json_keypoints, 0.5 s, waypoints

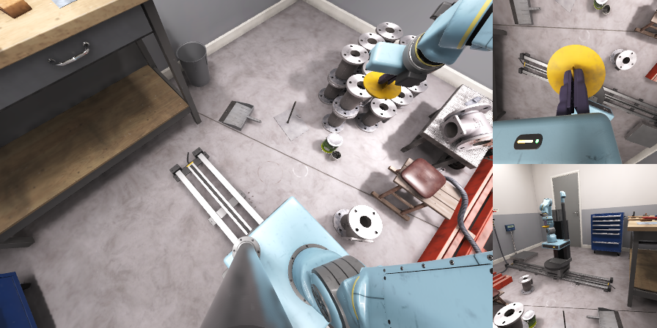R 446 266 937, 32 23 -92, 58 -82 0, 1. Base. Camera -24 227 1250, 24 28 -93, 76 -65 0
{"arm": {"points": [406.8, 239.1, 1047.7, 439.5, 274.9, 937.4, 451.9, 257.4, 937.4]}, "base": [0.0, 0.0, 0.000]}

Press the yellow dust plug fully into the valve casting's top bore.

{"arm": {"points": [455.9, 148.4, 889.1, 496.9, 175.1, 779.0, 504.0, 156.4, 779.0]}, "base": [0.0, 0.1, 0.000]}
